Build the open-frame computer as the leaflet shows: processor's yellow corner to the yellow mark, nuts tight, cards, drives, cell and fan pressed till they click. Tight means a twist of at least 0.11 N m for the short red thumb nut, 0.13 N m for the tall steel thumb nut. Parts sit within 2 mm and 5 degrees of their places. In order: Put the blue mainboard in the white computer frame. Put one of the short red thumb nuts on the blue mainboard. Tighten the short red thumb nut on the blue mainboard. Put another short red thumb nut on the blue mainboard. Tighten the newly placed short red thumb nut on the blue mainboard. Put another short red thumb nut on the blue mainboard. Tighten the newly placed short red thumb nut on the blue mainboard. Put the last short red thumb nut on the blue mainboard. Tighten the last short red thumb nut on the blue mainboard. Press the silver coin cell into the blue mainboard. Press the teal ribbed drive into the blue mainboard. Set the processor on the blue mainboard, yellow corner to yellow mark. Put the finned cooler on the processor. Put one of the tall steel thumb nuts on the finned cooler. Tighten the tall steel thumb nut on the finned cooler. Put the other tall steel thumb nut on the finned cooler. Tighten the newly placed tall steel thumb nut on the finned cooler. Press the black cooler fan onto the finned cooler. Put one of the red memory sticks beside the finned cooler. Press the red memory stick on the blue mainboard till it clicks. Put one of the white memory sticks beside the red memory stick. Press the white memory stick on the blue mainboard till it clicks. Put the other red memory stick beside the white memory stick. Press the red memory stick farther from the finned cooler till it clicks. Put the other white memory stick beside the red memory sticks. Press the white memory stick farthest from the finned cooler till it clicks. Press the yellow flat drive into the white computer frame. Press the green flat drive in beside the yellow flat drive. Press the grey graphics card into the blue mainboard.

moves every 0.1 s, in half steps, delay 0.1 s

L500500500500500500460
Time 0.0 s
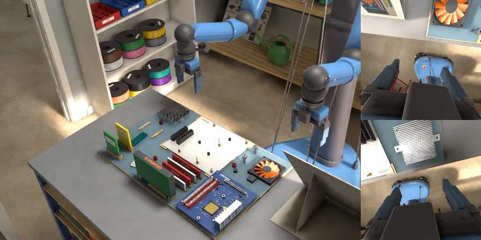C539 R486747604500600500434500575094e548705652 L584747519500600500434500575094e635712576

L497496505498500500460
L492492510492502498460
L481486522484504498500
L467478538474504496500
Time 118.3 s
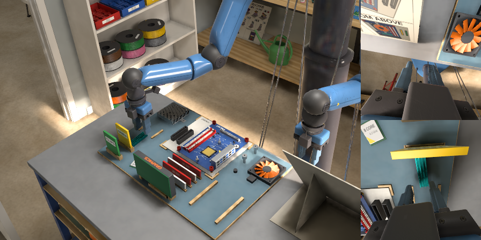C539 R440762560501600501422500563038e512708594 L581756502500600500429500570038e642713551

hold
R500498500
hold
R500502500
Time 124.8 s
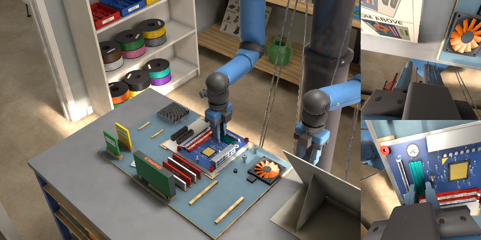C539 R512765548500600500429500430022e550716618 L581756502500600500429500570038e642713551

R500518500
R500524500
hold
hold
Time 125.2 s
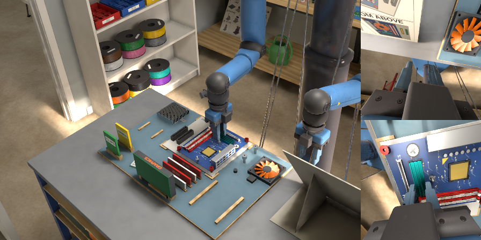C539 R512765548499600499429499429023e550716618 L581756502500600500429500570038e642713551

R500508500
R500498500
R500494500
hold
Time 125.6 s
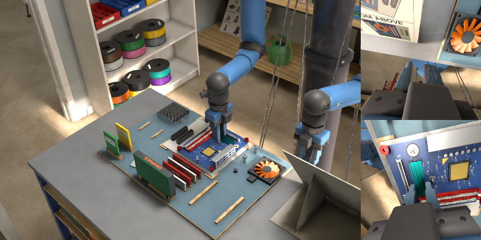C539 R512765548499600500429500429022e550717618 L581756502500600500429500570038e642713551

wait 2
R500496500
R500500500500500498510
R500500500500500498503
hold
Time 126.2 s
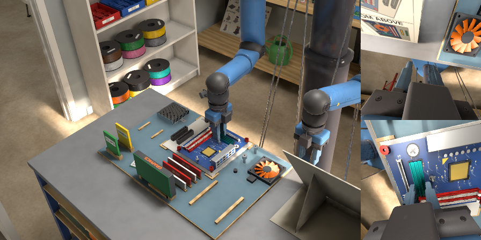C539 R512765548500600500429500429022e550716618 L581756502500600500429500570038e642713551

hold
hold
R500500500500500500500
R500498500
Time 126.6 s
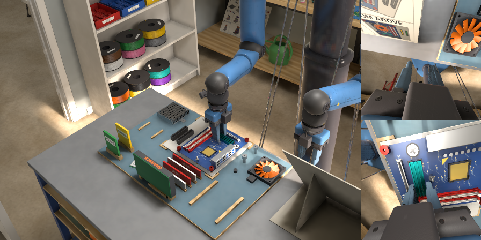C539 R512765548500600500429500429025e550716617 L581756502500600500429500570038e642713551

R500482500
R492466498500498500519
R468468489500496500500
R437478480500494500500
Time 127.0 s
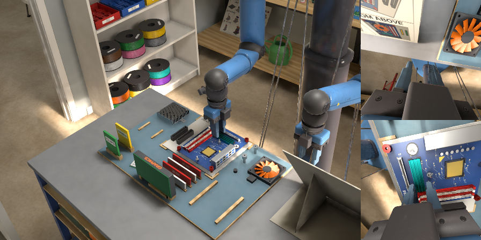C539 R511761548500600500430500429025e549717617 L581756502500600500429500570038e642713551

R408488471500490500500
R389494465500488500500
R383496464500486500500
R383496466500486500500
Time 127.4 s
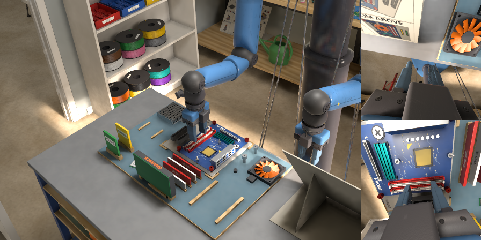C539 R489758541501600500436500423044e540716604 L581756502500600500429500570038e642713551

R381494465500488502500
R383494464500488502500
R383498464502488502500
R381502463500486502500
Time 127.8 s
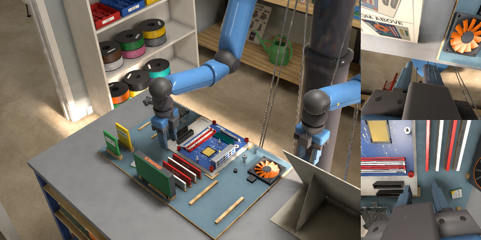C539 R463757533501600500444500417044e523711589 L581756502500600500429500570038e642713551

R385506464500486502500
R393506466500488502500
R422506474500492502500
R451504483500494502500
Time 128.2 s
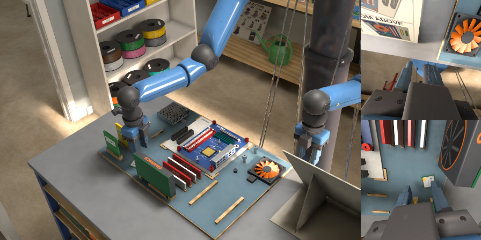C539 R439759526501600500452501413044e503698577 L581756502500600500429500570038e642713551

R477502493
hold
hold
hold
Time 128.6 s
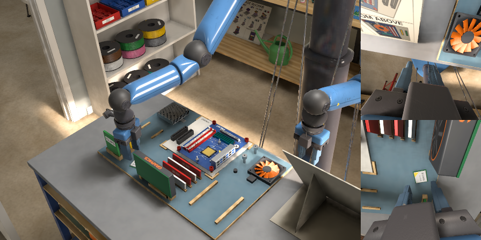C539 R435759525501600500453500412044e497692573 L581756502500600500429500570038e642713551

R498514500
R494528501
R493534503500502502500
R496534501
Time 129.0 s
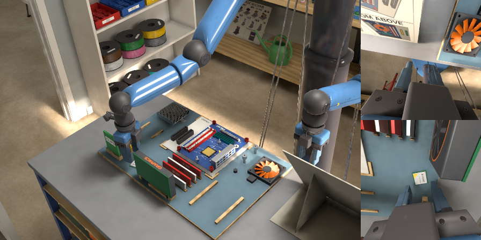C539 R434763525500600500453500412044e496692573 L581756502500600500429500570038e642713551

R500528502
R500518500
R500516500
R500514500
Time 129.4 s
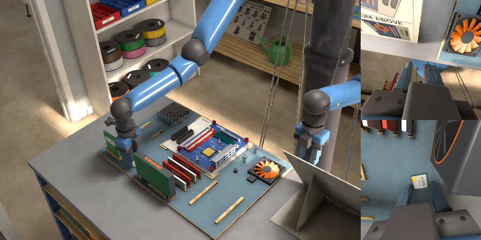C539 R434769525500600500452500412044e495690572 L581756502500600500429500570038e642713551

R500510500
hold
hold
R502498500500500500480
hold
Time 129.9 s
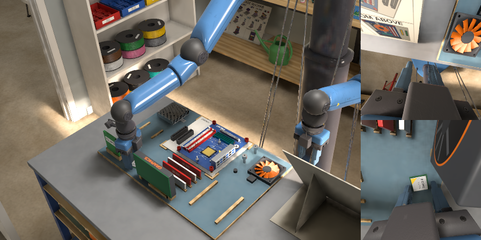C539 R433771525500600500452500412044e495689572 L581756502500600500429500570038e642713551

hold
hold
hold
hold
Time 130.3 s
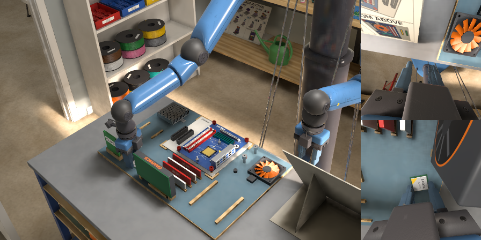C539 R434770525500600500452500412033e495690572 L581756502500600500429500570038e642713551

hold
hold
R500482500500500500490
R502462500
R508444502
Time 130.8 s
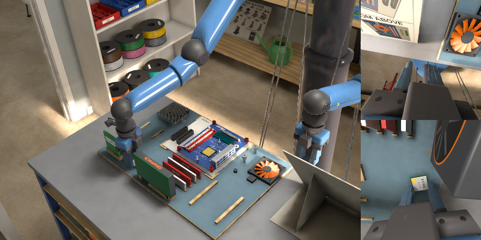C539 R434768525499600500452500412032e495690572 L581756502500600500429500570038e642713551

R520436502500502500500
R554452506500506500500
R588474509500512498500
R608488510500514498500
